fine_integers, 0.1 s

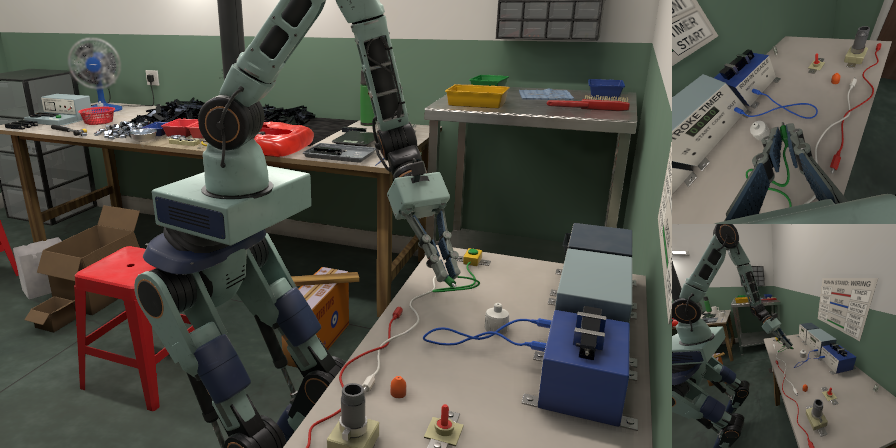R 496 26 879, 61 -44 -66, -60 -80 -1, 12. Camera 906 -906 1359, -53 77 -36, 83 56 -2
49644,2619,87905,25189,-8397,11475,1188

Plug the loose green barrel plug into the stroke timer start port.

51038,6475,88105,26240,-6512,11938,0
